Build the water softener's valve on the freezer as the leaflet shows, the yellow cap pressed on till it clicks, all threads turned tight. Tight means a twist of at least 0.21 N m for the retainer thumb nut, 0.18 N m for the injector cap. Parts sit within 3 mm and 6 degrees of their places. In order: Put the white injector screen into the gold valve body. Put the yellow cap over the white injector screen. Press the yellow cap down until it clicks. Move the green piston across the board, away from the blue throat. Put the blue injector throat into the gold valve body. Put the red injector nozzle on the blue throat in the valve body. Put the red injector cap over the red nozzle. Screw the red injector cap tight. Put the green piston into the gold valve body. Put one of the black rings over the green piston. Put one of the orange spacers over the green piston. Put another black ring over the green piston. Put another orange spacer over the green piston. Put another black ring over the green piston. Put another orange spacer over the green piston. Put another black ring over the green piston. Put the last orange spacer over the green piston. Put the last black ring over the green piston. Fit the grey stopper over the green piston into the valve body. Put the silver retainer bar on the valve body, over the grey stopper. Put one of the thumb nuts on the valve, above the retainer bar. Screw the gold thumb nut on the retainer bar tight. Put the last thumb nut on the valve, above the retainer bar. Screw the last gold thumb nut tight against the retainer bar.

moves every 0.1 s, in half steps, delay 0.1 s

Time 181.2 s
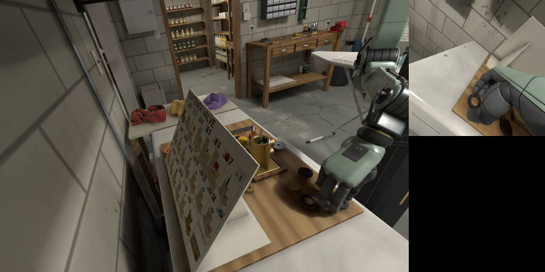C533 R571607323498600499408498462042t519525649i531586650m508587650r486548579e641549414

Rt500506500i500494500m500495500
Rt500506500i500494500m500495500
Rt500501500i500499500m500495500
Rt501505498i500498499m500499499
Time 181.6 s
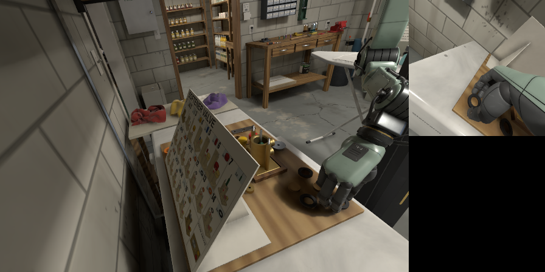C533 R571607323498600499408498462036t519526650i531581651m508582650r486548579e641549414

Rt501510498i499496499m500498499r500500499
Rt501514497i499494498m500497498r500500496
Rt501514498i499494499m500496499
R498500501r500500496
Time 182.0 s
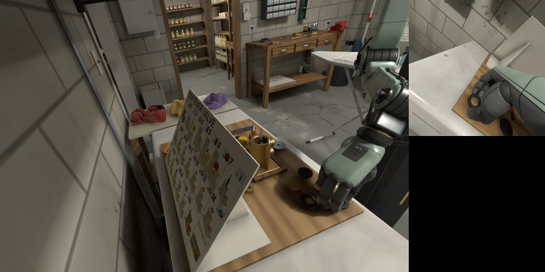C533 R571607323498600499408498462035t519527649i531581650m508581650r486549577e641549414

R498494501r500500497
R498476501i499493498m499495498r500500497
R496456506i499492498r500501497
R483440523
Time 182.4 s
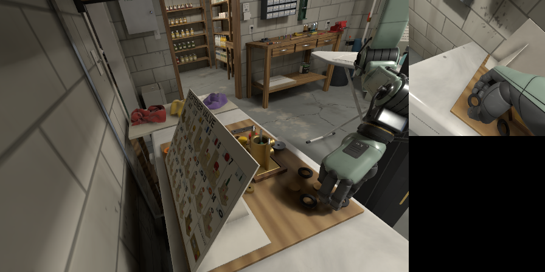C533 R570604323498600499408498462034t520528649i531582650m508582650r486549573e641549414

R467434539m500496499r500501497
R454438552
R448446558r500501497
R447448561
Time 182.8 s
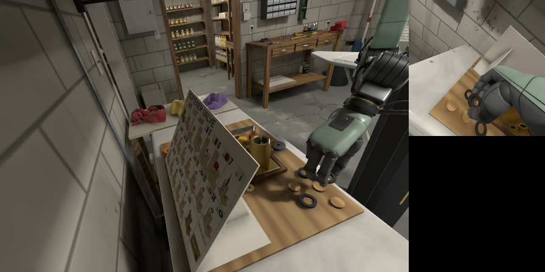C533 R562590333498600499408498462034t520528649i531582650m508581650r486550570e642549415

R449448560
R449448560t500512497r500501499
R449448560
R447448561
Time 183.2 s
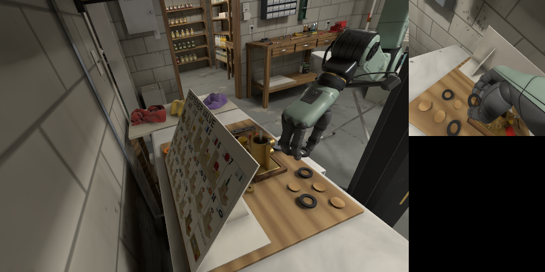C533 R551578346498600498408498462034t519528649i531582650m508582650r486551568e643549413

R446448559
R448448558
R449452560
R450474557
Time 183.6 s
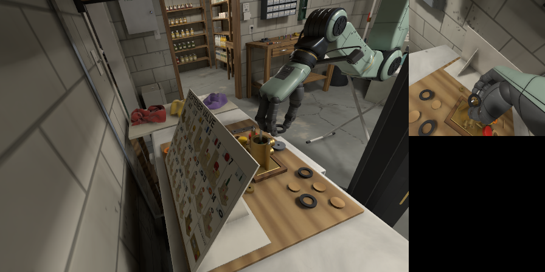C533 R539566360498600498408498462034t519528649i531582650m508582650r486551567e637550409

R456498551
R473522533
R491538511
R500538500
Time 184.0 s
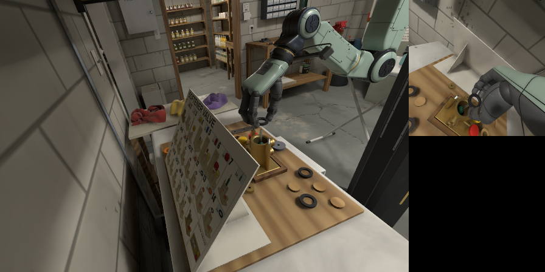C533 R531568369498600499408498462034t519528649i531582650m508582650r486551567e631549407

R502534499
R500536500
R500538500
R500534500
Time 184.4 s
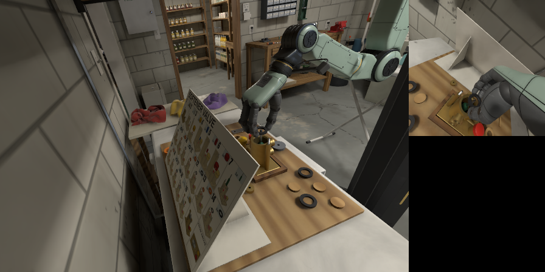C533 R531576369498600499408498462034t519528649i531582650m508582650r486551567e635550408

R500524500
R502512499
R502504499
hold
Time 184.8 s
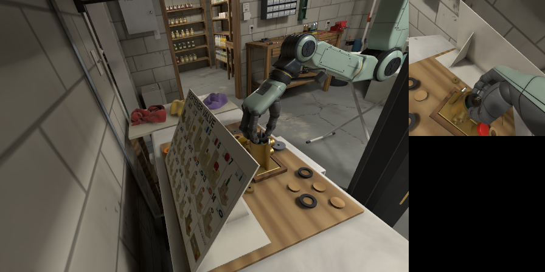C533 R531580369498600499408498462034t519528649i531582650m508582650r486551567e637550409

hold
Rt501506499i500496499m500498499
Rt500501500i500499500m500499500
Rt500499500i500501500m500501500
hold
Rt500499500i500501500m500501500
Ri500502500m500502500
Rt500495500i500506500m500505500r500500501
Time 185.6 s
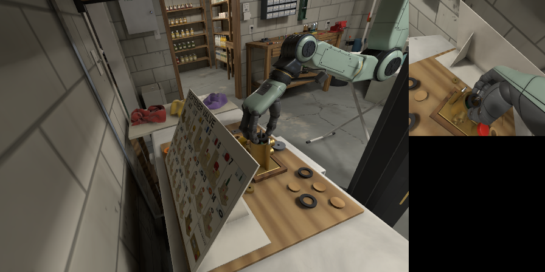C533 R531581369498600499408498462038t519526649i531583650m508583650r486551567e637550409

Rt501496500m500505500r500498506
Rt501498500r500499506
Rr500499506
Rt500501500r500499506
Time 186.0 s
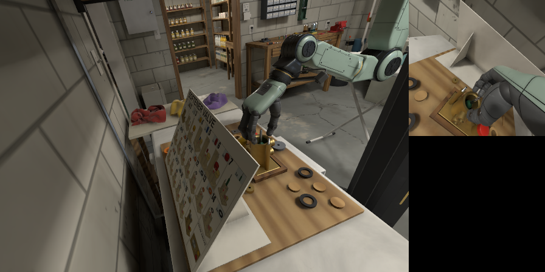C533 R531581369498600499408498462047t519522649i531589650m508588650r486550572e637550409

Rr500499505
Rr500499504
hold
hold
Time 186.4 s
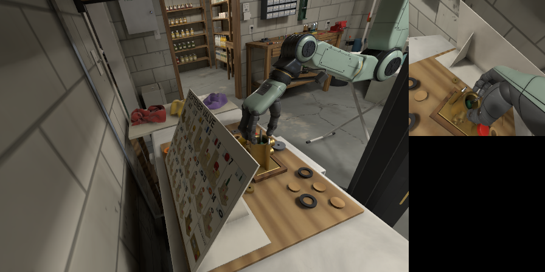C533 R531581369498600499408498462046t519523649i531589650m508588650r486549579e637550409

R498474501r500500501
R497446503
R489430510
R481430519t500499500i500501500m500501500
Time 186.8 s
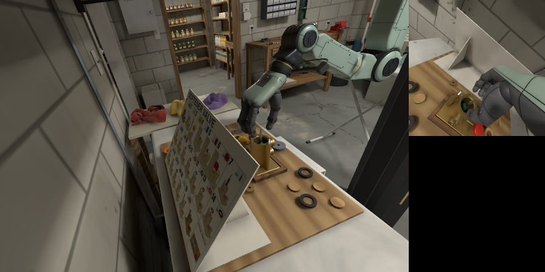C533 R530573369497600499408497462046t519523649i531589650m508588650r486549580e635550408

R474456528501490497500m500502500
R469494534501478497500
R461528541502472499500
R455550547500470500500
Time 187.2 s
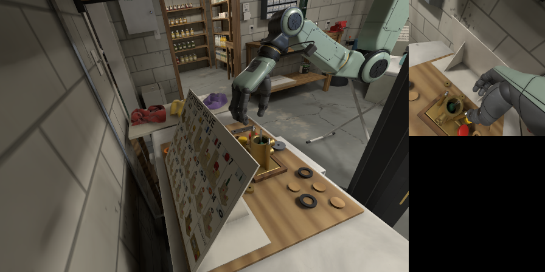C533 R524566376498600499413498452048t519523649i531590650m508590650r486549580e626549407

R451562553500470500500
R447568556500470500500
R447570556502470499500
R447568556502470499500
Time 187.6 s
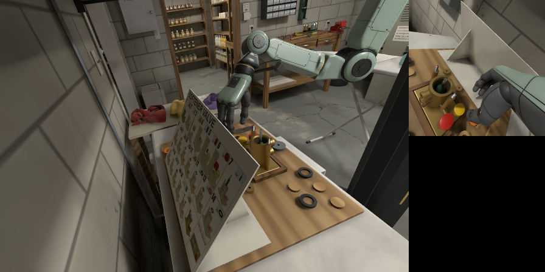C533 R513581388500600499427499432048t519522649i531590650m508590650r486549580e616547409

R449564556500472500500
R454558550501476502500
R465546540501480502500
R478532527503486501500
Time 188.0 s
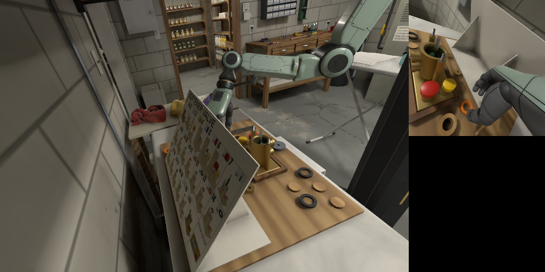C533 R502595399500600499442499418048t519522649i531590650m508590650r486549580e602543414

R489516512503494501500
hold
hold
R500500500500500500500
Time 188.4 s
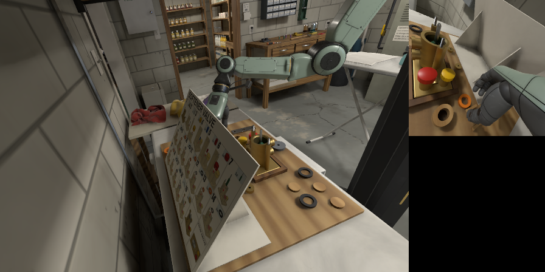C533 R500598402500600500446500416048t519522649i531590650m508590650r486549580e597541416

hold
hold
hold
hold
R507520491
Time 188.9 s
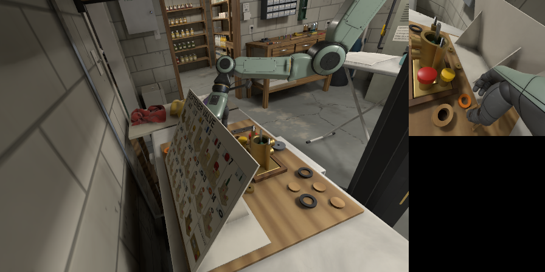C533 R500598402500600500446500416048t519522649i531590650m508590650r486549580e597541416

R512540481
R511544483
R507538489
R502522495
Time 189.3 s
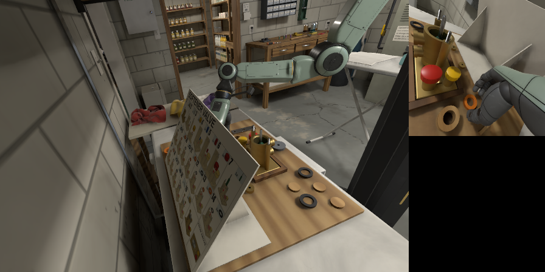C533 R502605399500600500446500416048t519522649i531590650m508590650r486549580e598541415

R502506499
hold
hold
hold
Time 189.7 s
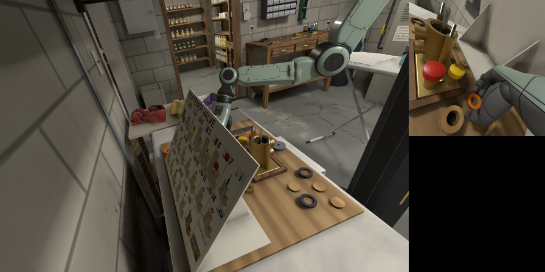C533 R502607398500600500446500416048t519522649i531590650m508590650r486549580e599542415

hold
Rt500503500i500497500m500498500
R500502500t500506500i500494500m500495500
Ri500494500m500495500
Rt500506500i500493500m500495500
Rt500506500i500493500m500495500
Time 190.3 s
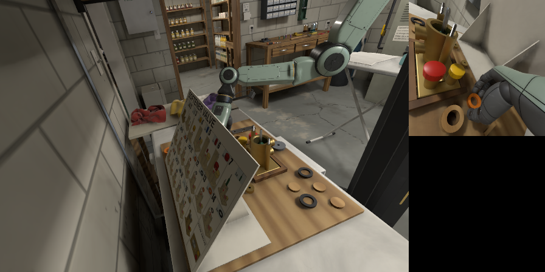C533 R502607398500600500446500416040t519525649i531584650m508586650r486549580e599542415

Ri500493500m500495500
Rt500502500i499498500m500495500
Rt500502499m500498500
Rt500508498i499496499m500499499r500500499
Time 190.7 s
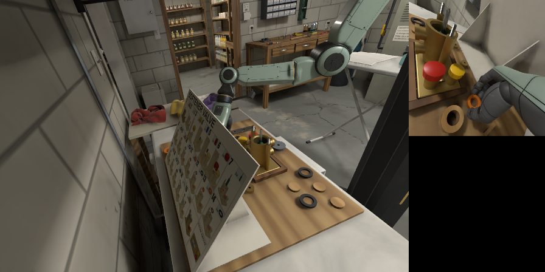C533 R502607398500600500446500416035t519525650i531580651m508581650r486549580e599542415

Rt501512497i500494498m500497498r500500497
Rt501515497i499492498m500496498r500500496
R500500500m500495498
R500494500500498500500t501513498r500500497
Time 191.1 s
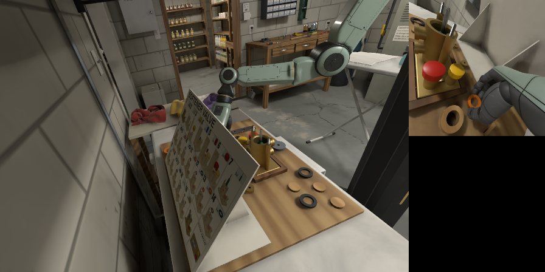C533 R502608398500600500446500416034t519527649i531579650m508581650r487549577e599542415

R502472499r500500497
R503444497r500500497
R512422485r500501497
R524410473500502500500r500501497
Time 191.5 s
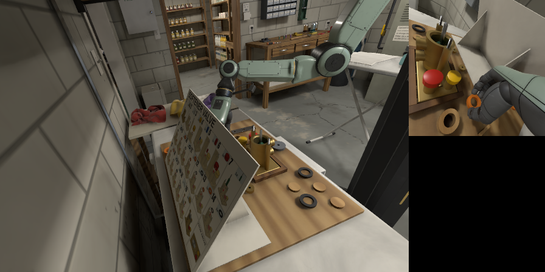C533 R503599398499600500447500415033t519527649i531579650m508581649r487549573e600542415

R539414461500504500500
R548422450499504498500t502513498r500501497
R554428443499506498500
R556432441499506498500
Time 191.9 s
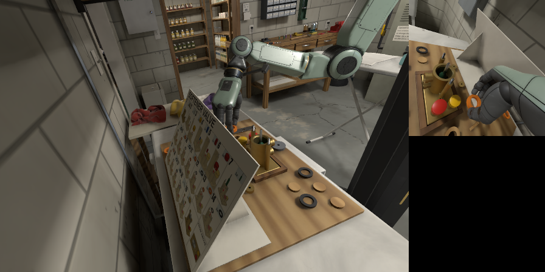C533 R512580388499600500444499417033t519527649i531579650m508581649r486550570e607545412

R556432441499504498500r500501498
R556434441499504498500
R558450440499504498500
R554472441499504498500
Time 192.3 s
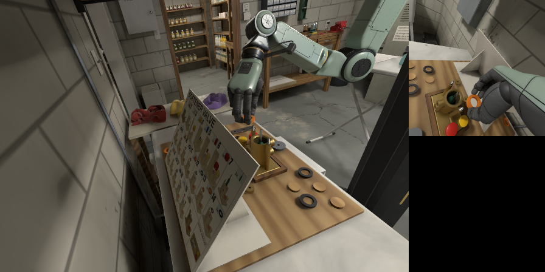C533 R524565375499600500441500419033t519527649i531579650m508581649r486551567e614547408

R536508462
R512536485
R501544497497500499500
R500538500
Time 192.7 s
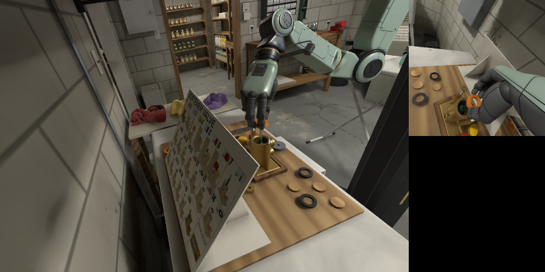C533 R531568368500600500440500420033t519527649i531579650m508581649r486551567e621548407

R501542502
R500548500
R500540500
R500528500
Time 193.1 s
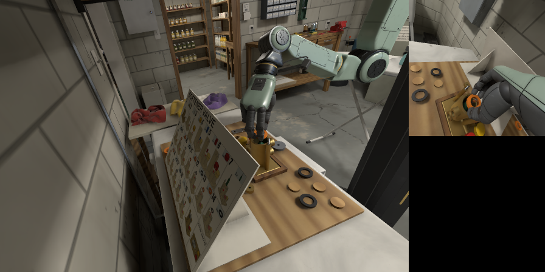C533 R531578368500600500440500420033t519527649i531579650m508581649r486551567e625549407

R500514500
hold
hold
Rt501510498i500494499m500497499
Rt500503500i500498500m500499500
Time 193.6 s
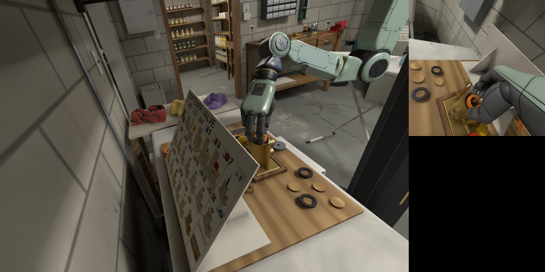C533 R531580368500600500440499420033t519527649i531579650m508581649r486551567e626549407

Rt500499500i500501500m500501500
hold
Ri499501500m500501500
Rt500499500i500501500m500501500
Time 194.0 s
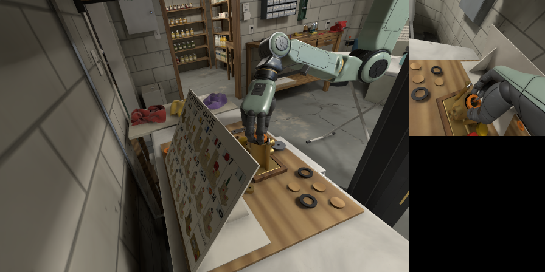C533 R531580368500600500440499420037t519525649i531580651m508582650r486551567e626549407

Rt500497500i500503500m500503500
Rt501494499i500509499m500507500r500499504
Rt501497499m500505500r500497507
Rt501500500i500505500r500497508
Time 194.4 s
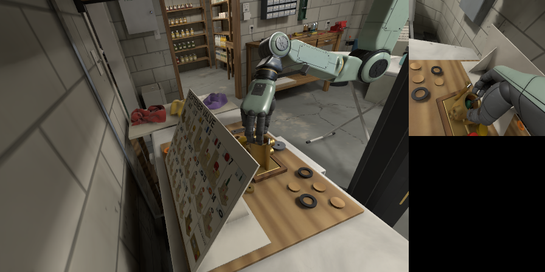C533 R531580368500600500440499420046t519522649i531586650m508587650r486551569e626549407

Rt500502500i500501500r500499507
Rr500500505
Rt500501500r500500504
hold
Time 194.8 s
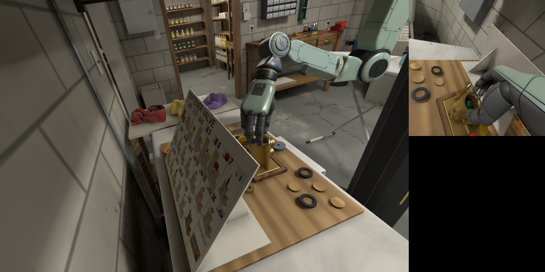C533 R531580368500600500440499420046t520523649i531589650m508588650r486549578e626549407

hold
R501474497
R507456489t500499500i500501500m500502500
R520476459500502500500
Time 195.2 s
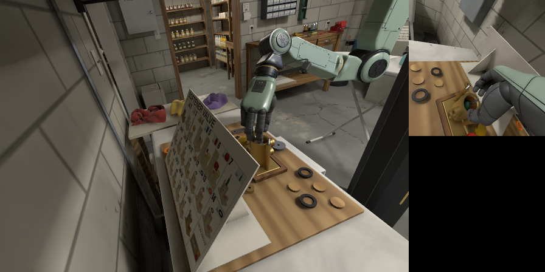C533 R531576368499600499440499420046t520523649i531589650m508588650r487548580e626549407

R535508431500506500500i500501500
R543530417500506500500
R543542415499506503500
R541546416
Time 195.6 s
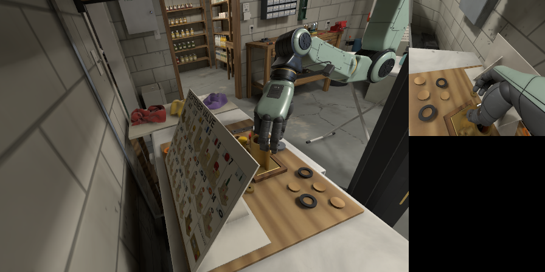C533 R539579353500600500437500423048t520522649i531590650m508590650r487548580e630549407

R542548418496504501500
R542548420496506501500
R540550425498506501500
R527548448
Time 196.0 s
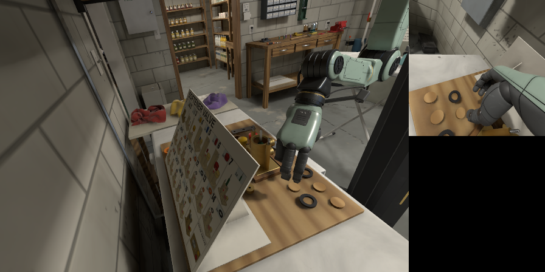C533 R548590335499600499434498425048t520522649i531590650m508590650r487548580e635550408

R512544475
R504528492
hold
R501500502
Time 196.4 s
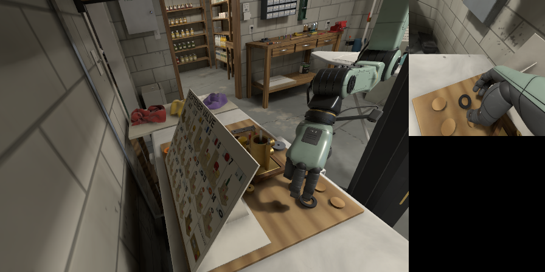C533 R551597329499600499433498426048t520522649i531590650m508590650r487548580e636550408

hold
hold
hold
hold
R502512493
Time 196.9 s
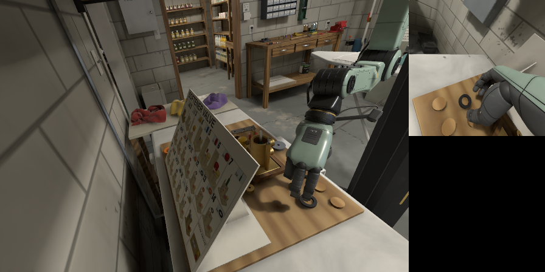C533 R551597329498600499433498426048t520522649i531590650m508590650r487548580e636550408

R506524487
R507532485498502501500
R506534487
R504530492
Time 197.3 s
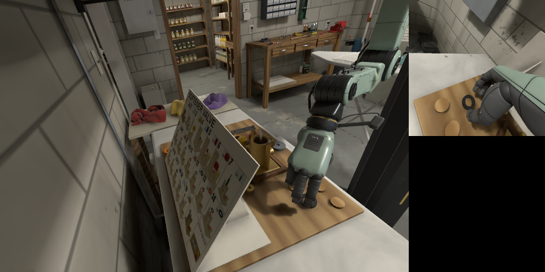C533 R552602327498600498433498426048t520522649i531590650m508590650r487548580e636550408

R503522497t500502500i500498500m500498500
R502514499t500505500i500495500m500495500
Rt500505500
R500502500t500505500i500495500m500495500
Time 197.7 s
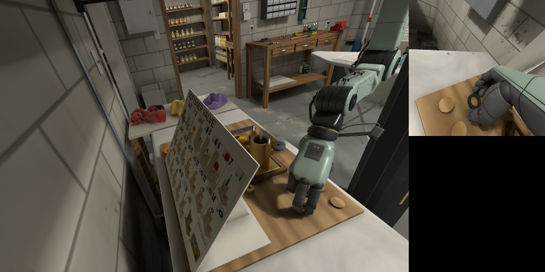C533 R553607326498600498432497426045t520524649i531588650m508588650r487548580e636550408

Rt500505500i500495500m500495500
Ri500495500m500495500
Rt500501500i500495500m500495500
Rt500504499i500499499m500499499
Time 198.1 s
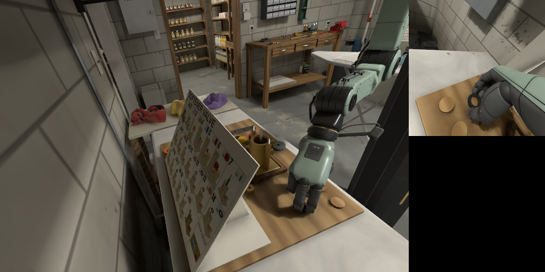C533 R553607326498600498432497426036t520526649i531582650m508582650r487548580e636550408

Rt500508498i499498499m500499499r500500498
Rt501513498i499497499m500497499r500500496
Rt501513498
R500500500i500495499m500496499r500500496
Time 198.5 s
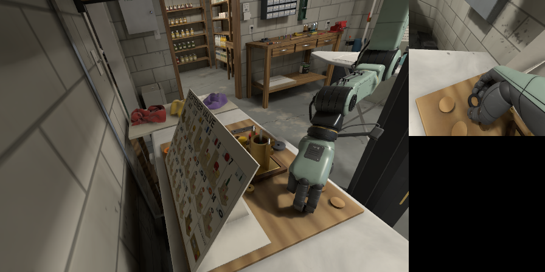C533 R553607326498600498432497426035t520528649i531582650m508582650r487548577e636550408

R498494501m500495498r500500497
R497474503i499494499m500494498r500500497
R494452513r500501497
R483434536
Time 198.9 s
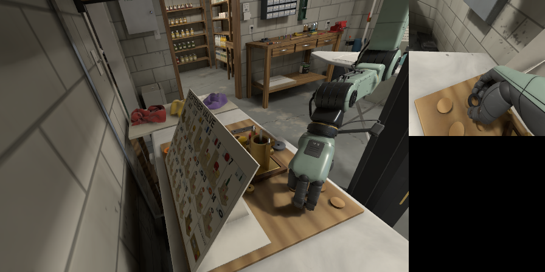C533 R552603327498600498432497426034t520528649i531582650m508582650r487548573e637550408

R473426556r500501497
R469426564
R467426564r500501497
R467424564
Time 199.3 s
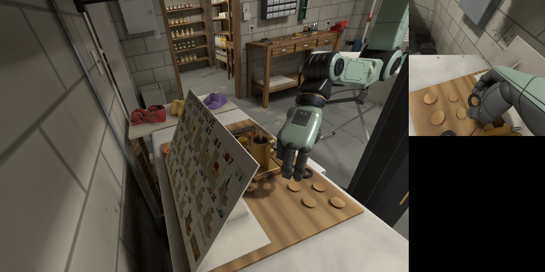C533 R546587339498600497432497426034t520528649i531582650m508582650r487550570e637550409

R467424564
R467424564r500502499
R465424565
R466426567
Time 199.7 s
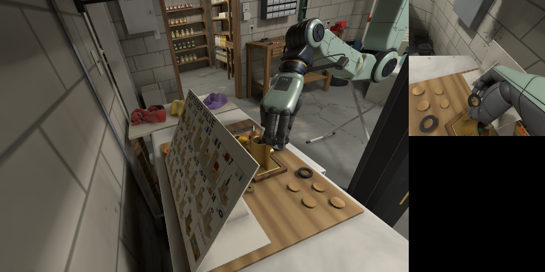C533 R539570353498600497432496426034t520528649i531582650m508582650r486551568e632549407

R466436567
R470480559
R475526549
R486548528
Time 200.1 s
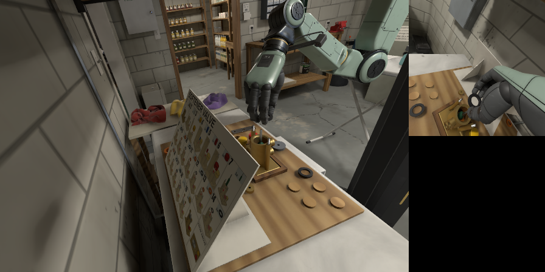C533 R532562366498600497432497426034t520528649i531582650m508582650r486552567e623548406

R495550510
R498542501
R500536500
R502536499
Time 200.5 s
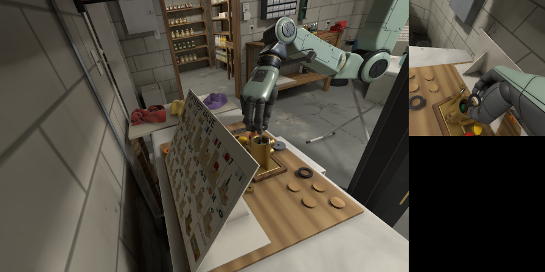C533 R531572369499600498432497426034t520528649i531582650m508582650r486552567e626549407

R500536500
R500532500
R500526500
R502514499
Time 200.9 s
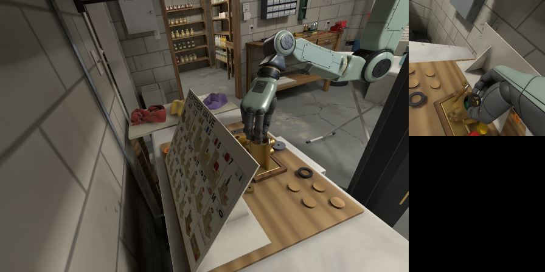C533 R531580369499600498432497426034t520528649i531582650m508582650r486552567e629549408

hold
hold
hold
Rt500505499i500497499m500497499
Rt499500500i500499500m500499500
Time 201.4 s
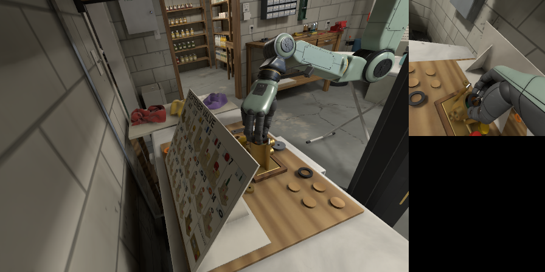C533 R531581369498600498432497426034t520528649i531582650m508582650r486552567e630549408

Rt500499500i500501500m500501500
hold
Rt501500500i500502500m500502500
Rt500499500
Rt500495500i500505500m500506500r500500501
Ri500505500m500505500r500498505
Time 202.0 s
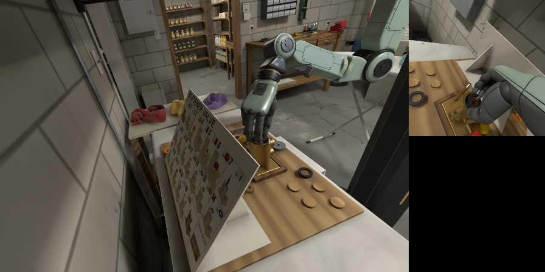C533 R531581369498600498432497426039t520526649i531584650m508584650r486552567e630549408

Rt500497500r500499506
Rt500501500r500499506
Rr500499506
Rr500498505
